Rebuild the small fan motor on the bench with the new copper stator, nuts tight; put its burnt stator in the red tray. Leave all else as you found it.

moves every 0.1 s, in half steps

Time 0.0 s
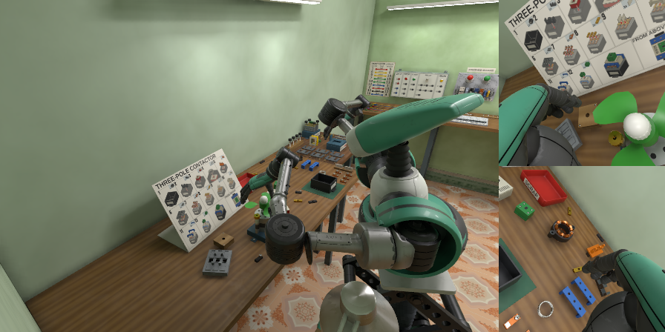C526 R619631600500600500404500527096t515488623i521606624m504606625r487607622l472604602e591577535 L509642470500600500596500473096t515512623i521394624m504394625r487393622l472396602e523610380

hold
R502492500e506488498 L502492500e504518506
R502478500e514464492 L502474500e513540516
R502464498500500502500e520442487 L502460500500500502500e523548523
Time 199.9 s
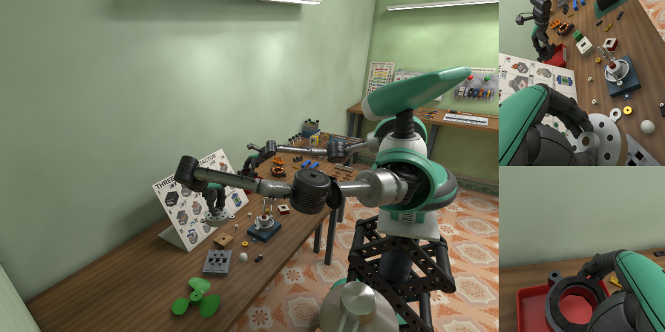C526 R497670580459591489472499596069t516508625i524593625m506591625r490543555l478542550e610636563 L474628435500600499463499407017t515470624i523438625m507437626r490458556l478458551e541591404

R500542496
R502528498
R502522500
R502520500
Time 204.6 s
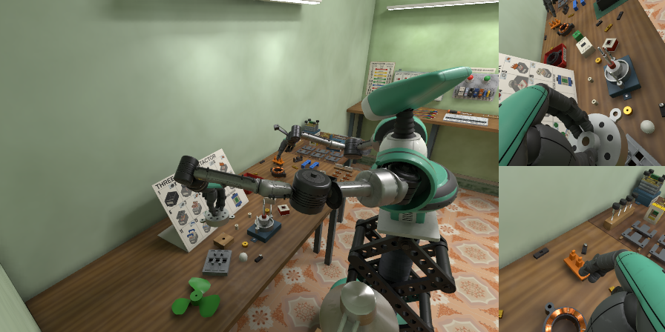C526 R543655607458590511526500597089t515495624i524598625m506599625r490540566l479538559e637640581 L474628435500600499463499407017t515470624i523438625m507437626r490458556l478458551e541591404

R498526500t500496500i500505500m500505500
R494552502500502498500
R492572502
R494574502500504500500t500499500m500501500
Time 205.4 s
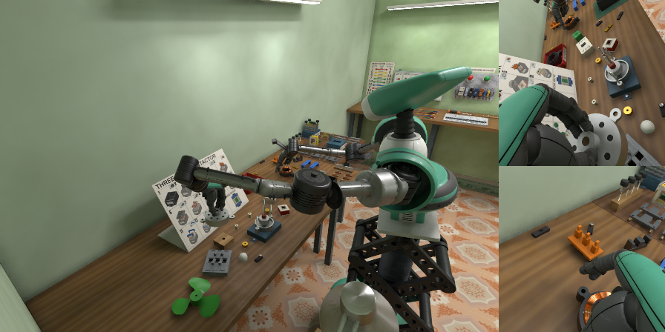C526 R541675607460591512528500596096t515491624i524602626m506604626r490540566l479538559e638645578 L474628435500600499463499407017t515470624i523438625m507437626r490458556l478458551e541591404

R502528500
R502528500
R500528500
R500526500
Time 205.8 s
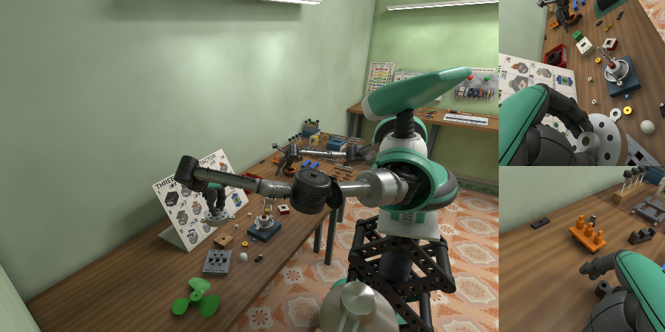C526 R541681607460591512528500596096t515491624i524602626m506604626r490540566l479538559e639647577 L474628435500600499463499407017t515470624i523438625m507437626r490458556l478458551e541591404

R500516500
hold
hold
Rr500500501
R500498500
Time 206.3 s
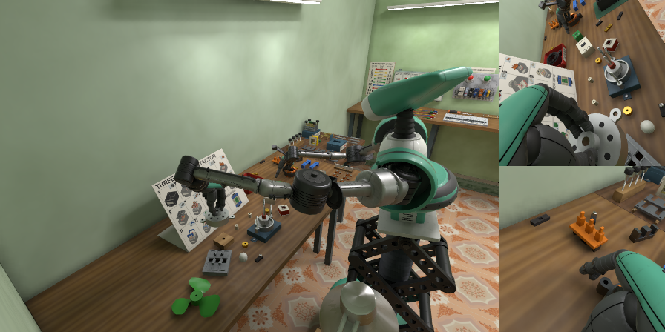C526 R541683607460591512528500596096t515491624i524602626m506604626r490540566l479538559e639647576 L474628435500600499463499407017t515470624i523438625m507437626r490458556l478458551e541591404

R500480500
R502454500
R510428500500504502500
R524420497500506500500e505478518
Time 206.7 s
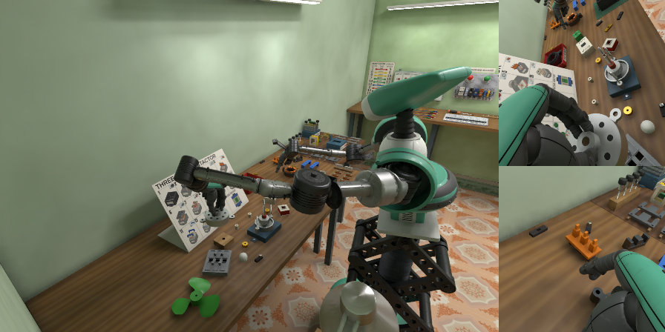C526 R543673607460591513530500596096t515491624i524602626m506604626r490540566l479538559e639646578 L474628435500600499463499407017t515470624i523438625m507437626r490458556l478458551e541591404

R550434494500514500500e521484519
R570460492500520500500e537496517
R570482492498520500500
R554490494500514500500
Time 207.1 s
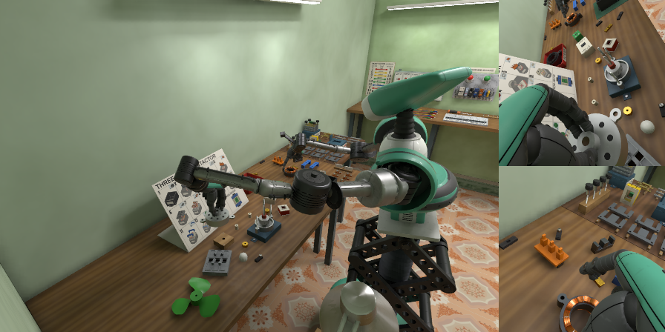C526 R555665606461590517541500591096t515491624i524602626m506604626r490540566l479538559e645644581 L474628435500600499463499407017t515470624i523438625m507437626r490458556l478458551e541591404

R530494497500508498500
R512500498
hold
hold
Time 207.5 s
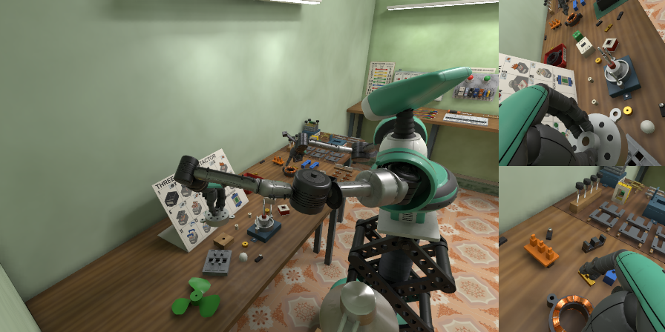C526 R558664606462591518543500590096t515491624i524602626m506604626r490540566l479538559e647644581 L474628435500600499463499407017t515470624i523438625m507437626r490458556l478458551e541591404

hold
hold
R506528508500484502500
R512556514500470502500
R514562512500474500500
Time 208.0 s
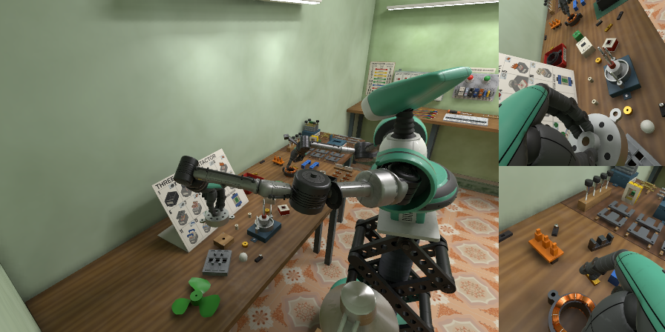C526 R559670607460591514534500594096t515491624i524602626m506604626r490540567l479538559e653645582 L474628435500600499463499407017t515470624i523438625m507437626r490458556l478458551e541591404

R508548506500486500500
R502540502
R500536500
R500532498
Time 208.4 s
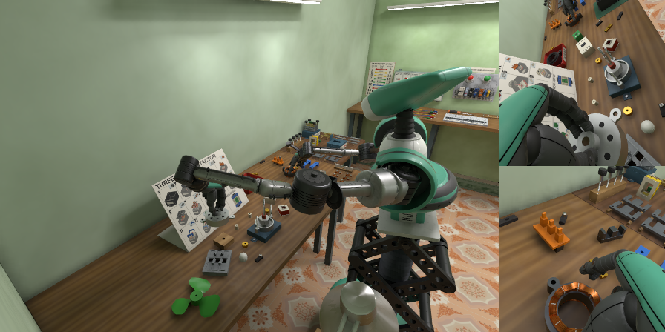C526 R560679608459591512528500596096t515491624i524602626m506604626r490540567l479538559e657646581 L474628435500600499463499407017t515470624i523438625m507437626r490458556l478458551e541591404

R500528500e504502498
R502518500
hold
hold
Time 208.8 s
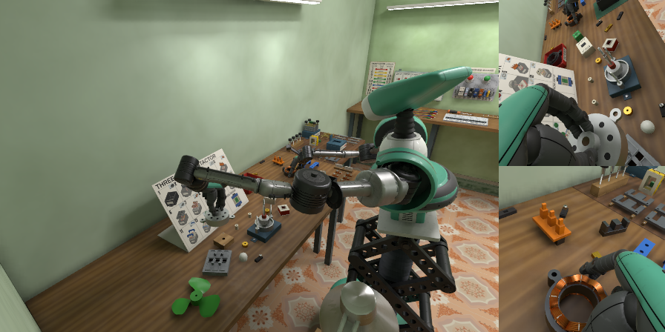C526 R560683607459591512528500596096t515491624i524602626m506604626r490540567l479538559e658647581 L474628435500600499463499407017t515470624i523438625m507437626r490458556l478458551e541591404

hold
Rt500506501i500497500m500496500
Ri500497500
Rt500505500i500499500m500496500
Rt500503500i500506499m500495500
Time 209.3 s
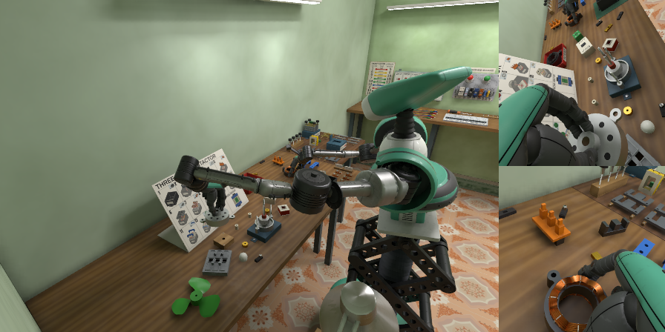C526 R560683608459591512528500596088t515496625i524597627m506600625r490540567l479538559e658647581 L474628435500600499463499407017t515470624i523438625m507437626r490458556l478458551e541591404

Rt500503500i500507498
Rt500504500m500495500
Rm500495500
Rt500503500m500495500
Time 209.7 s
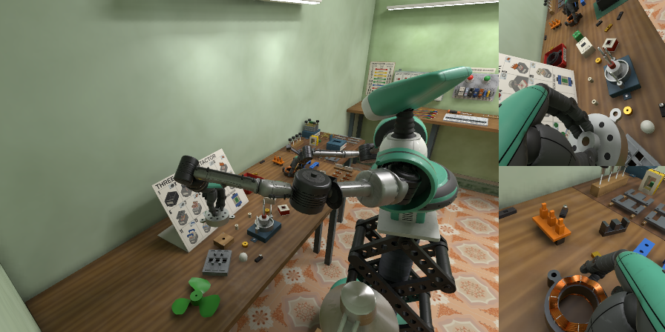C526 R560683607459591512528500596083t515501625i524604625m506594625r490540567l479538559e658647581 L474628435500600499463499407017t515470624i523438625m507437626r490458556l478458551e541591404

Rt500503500m500495500
Rt500503500m500495500
Rt500503500m501500500
Rt500503500m500501500
hold
Rt500508500i500494501m500494499r500500499l500501500
Rt501519499i499489503m500488499r500500497l500501498
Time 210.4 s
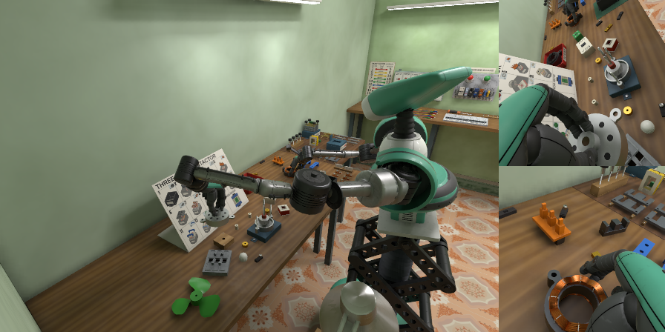C526 R560683607459591512528500596074t515506625i524600626m506591625r490540566l479539559e658647581 L474628435500600499463499407017t515470624i523438625m507437626r490458556l478458551e541591404

Rt501528497i499485503m500484498l501500497
Rr500500497l501500497
Rt501528496i500490501m500482498r500500497l501501498
Rr500500497l500500498
Rr500500497l500500498
Rr500500497l500500498
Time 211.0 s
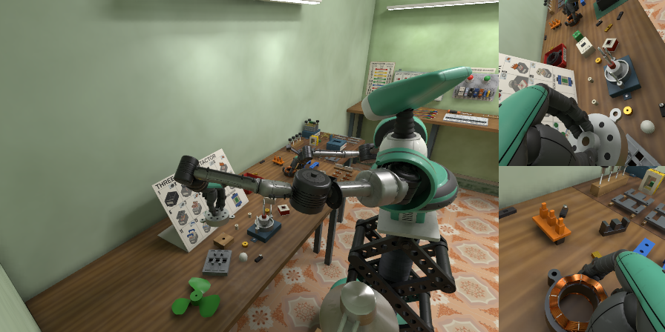C526 R560683607459591512528500596069t516508625i523594627m506591625r490540561l479539555e658647581 L474628435500600499463499407017t515470624i523438625m507437626r490458556l478458551e541591404

R500480500
R500450500m500481498r500501497l500501498
R496416490500496502500
R491394470500486500500
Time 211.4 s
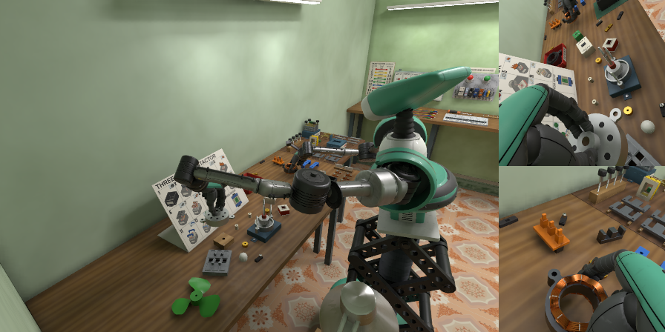C526 R559675607459591511527500596069t515509625i523594627m506591625r490541558l479540552e657645582 L474628435500600499463499407017t515470624i523438625m507437626r490458556l478458551e541591404

R480402441500472500500r499501499l500501499e484478515
R467432413500458500500e482486509
R458458395500450500500e480496501
R456466387500448500500r500501499e476502495
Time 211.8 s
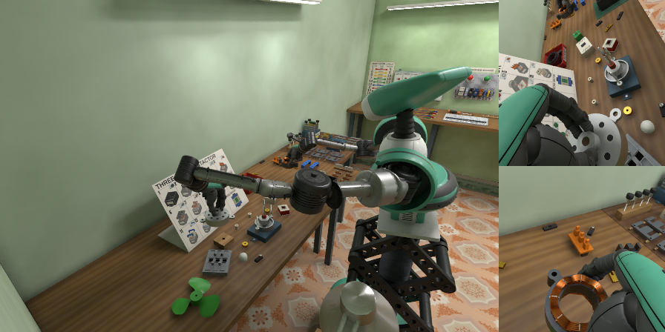C526 R554661594458591502505500600069t515508625i523594627m506591625r490542557l478541551e653642584 L474628435500600499463499407017t515470624i523438625m507437626r490458556l478458551e541591404

R456466387500448502500e470502493
R456466387500446502500e464502491
R456466387500446500500e458502489
R454466390500448500500e452500488
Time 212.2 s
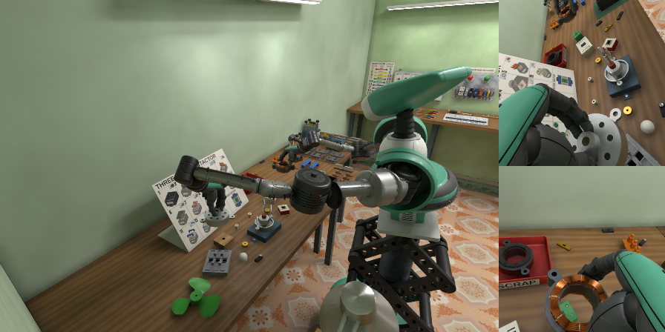C526 R544654567461591485463500593069t515508625i523594627m506591626r490542556l478541551e646643582 L474628435500600499463499407017t515470624i523438625m507437626r490458556l478458551e541591404

R454466390498448500500e447500484
R454466390498446500500e443498480
R454466388500446502500e439494478
R454468390500448502500e437492474
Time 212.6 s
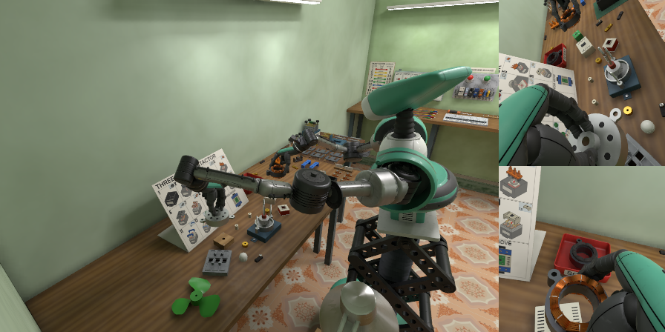C526 R534648543469591471431500573069t515508625i523594627m506591626r490542556l478541551e634642578 L474628435500600499463499407017t515470624i523438625m507437626r490458556l478458551e541591404

R454466388500448500500e433488470
R452464388498448500500e431484464
R454466390498448500500e431480460
R454468390500448502500e430476456
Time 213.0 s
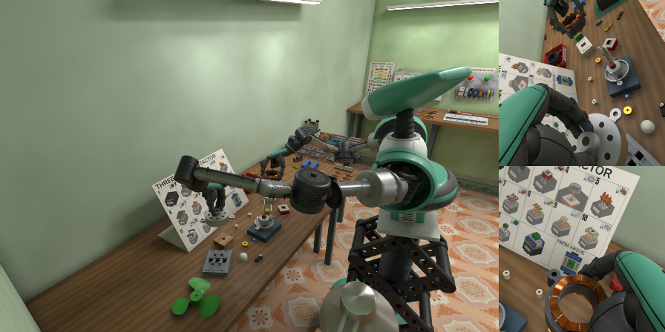C526 R525642519483591462409500542069t515508625i523594627m506591626r490542556l478541551e619639570 L474628435500600499463499407017t515470624i523438625m507437626r490458556l478458551e541591404

R459468401500454502500
R465474421498464502500
R478482451498476500500
R491490478
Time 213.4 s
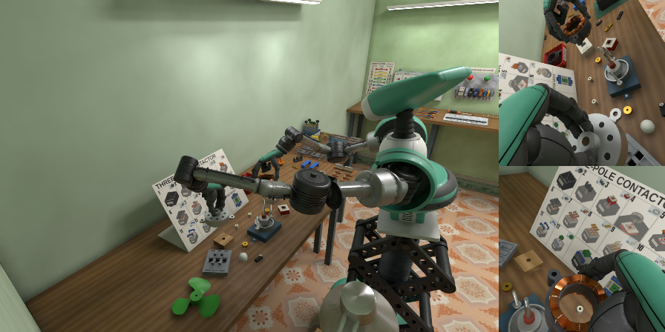C526 R518637502493591458401500515069t515508625i523594627m506591626r490542556l478541551e608634562 L474628435500600499463499407017t515470624i523438625m507437626r490458556l478458551e541591404

Rt503528496i499492501m499481497r500501500
hold
hold
R502496502500500502500
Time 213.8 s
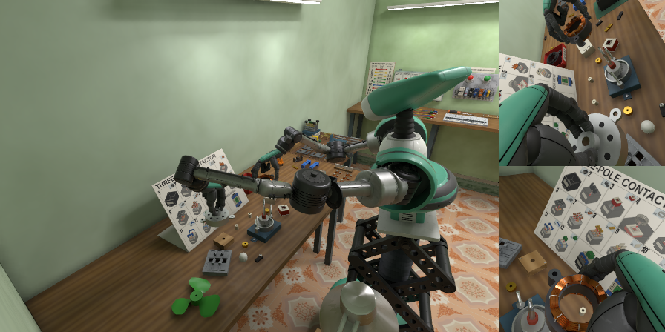C526 R518637502494591458401500515069t516508625i523594627m505591625r490543556l478541551e608634562 L474628435500600499463499407017t515470624i523438625m507437626r490458556l478458551e541591404

R500496496
R497498476
R494500454
R494500436502500500500 Lt501480494i499510497m499512495r500499500
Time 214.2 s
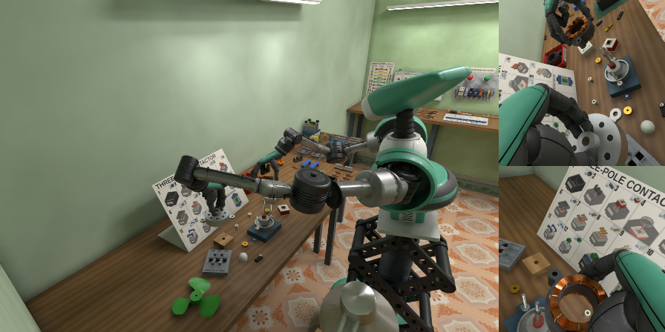C526 R517637497493591458401500515069t516508625i522594627m505591625r490543556l478541551e606634559 L474628435500600499463499407017t515470624i523438625m507437626r490458556l478458551e541591404

R492504430
R494518440502500502500
R497536458t500528496i501492501
R499552480
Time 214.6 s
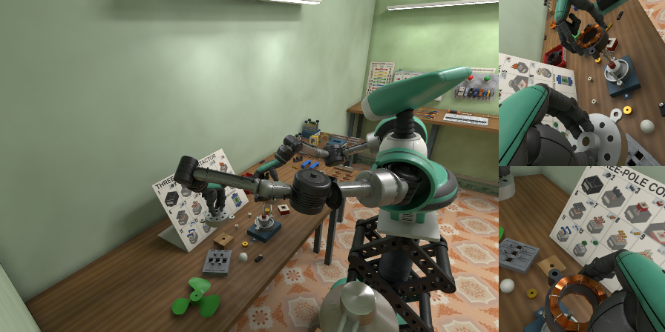C526 R516642485493591460401499514069t516508625i523594627m505591625r490543556l478541551e602635552 L474628435500600499463499407017t515470624i524439625m506438626r490457556l478458551e541591404

R502560494
R502556502e516522505
R502548502e514516506
R502530500e510512504
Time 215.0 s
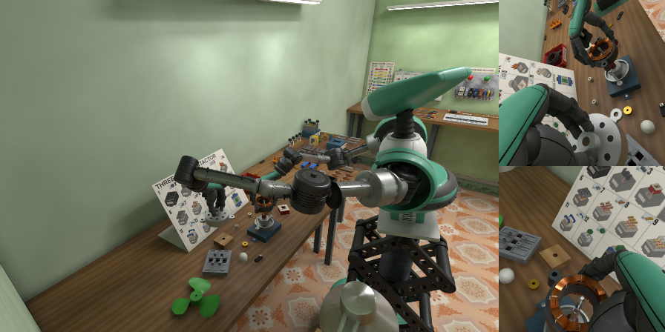C526 R515654484493591460401499515069t515508625i523594627m506591625r490543556l478541551e606640552 L474628435500600499463499407017t515470624i524439625m506438626r490457556l478458551e541591404

R502518498e506508500
R502514500e504506500
R502516502
R502510502
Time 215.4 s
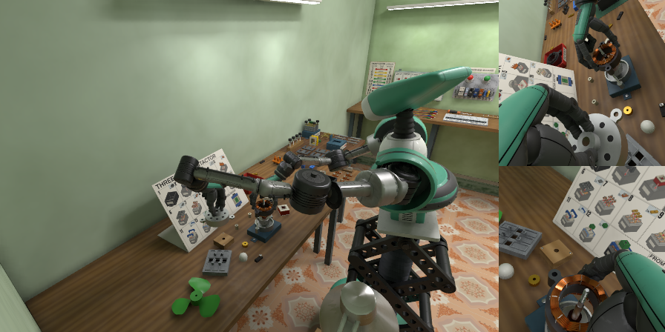C526 R516658484492591459401498515069t515508625i523594627m506591625r490543556l478541551e607642552 L474628435500600499463499407017t515470624i524439625m506438626r490457556l478458551e541591404

hold
hold
hold
hold
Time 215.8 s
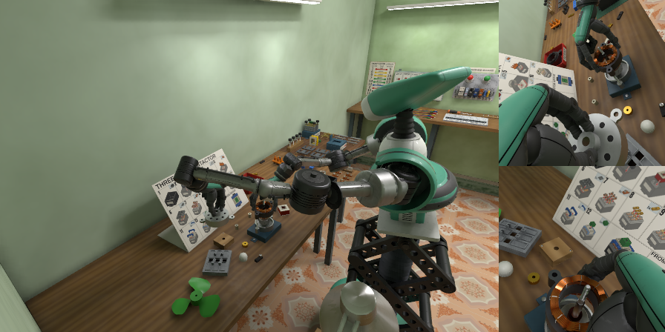C526 R516660484493591459401499515069t515508625i523594627m505591625r490543556l478541551e607642552 L474628435500600499463499407017t515470624i524439625m506438626r490457556l478458551e541591404

hold
hold
R502494500
hold
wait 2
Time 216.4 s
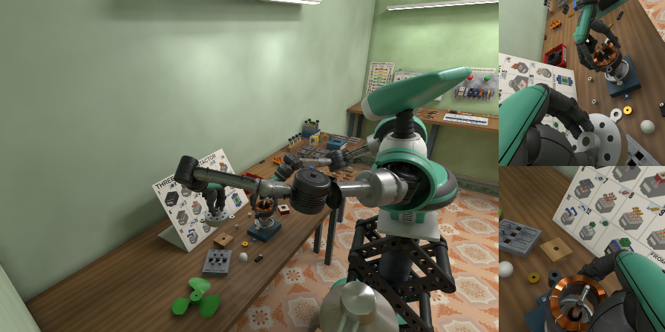C526 R516659484493591459401499515069t515508625i523594627m505591625r490543556l478541551e607642552 L474628435500600499463499407017t515470624i524439625m506438626r490457556l478458551e541591404

R502512500
R502530500
R502542500
R502542500
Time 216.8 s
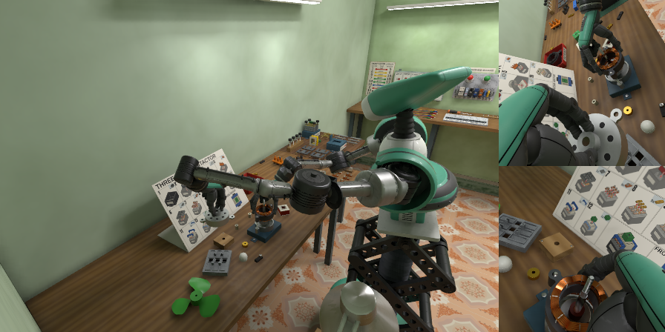C526 R516665484493591459401499515069t515508625i523594627m505591625r490543556l478541551e609644552 L474628435500600499463499407017t515470624i524439625m506438626r490457556l478458551e541591404

R502540500 Lt502479493
R502538500t503527496i499492500m501481497
R502522500
hold
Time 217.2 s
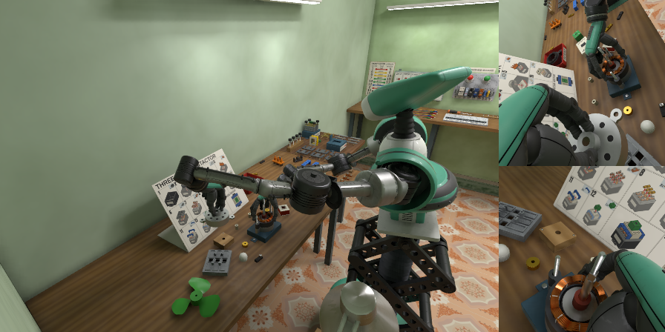C526 R516673484493591459401499515069t516508625i523594627m506591625r490543556l478541551e611647551 L474628435500600499463499407017t515470624i524439625m506438626r490457556l478458551e541591404

hold
R502500498t501521498i499494501m500486499
Rt500507500i500498501m500495500
R502498500t500499500i500501500m500501500
Rt500499500i500501500m500501500
Rt500498500i500501500m500501500
Rt500498500i500502500m500502500
Rt500493500i500505499m500505500r500499501l500499501
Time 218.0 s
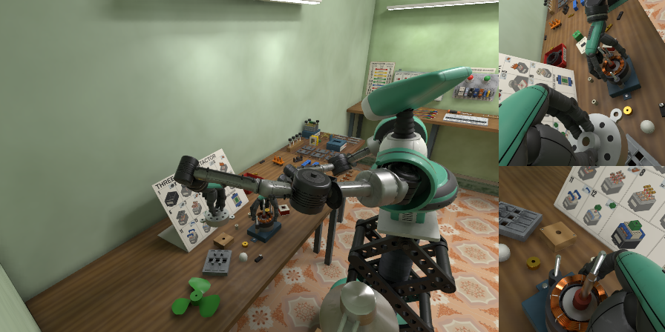C526 R516673484493591459401499515076t516505625i523597626m506594626r490543556l478541551e611647551 L474628435500600499463499407017t515470624i524439625m506438626r490457556l478458551e541591404

Rt500489500i501507499m501507500r500500503l500499504
R500500500i501506499m501504500r500500504l500499503
Rt499495500m501500500r500499503l501499506
Ri500499500r500497504
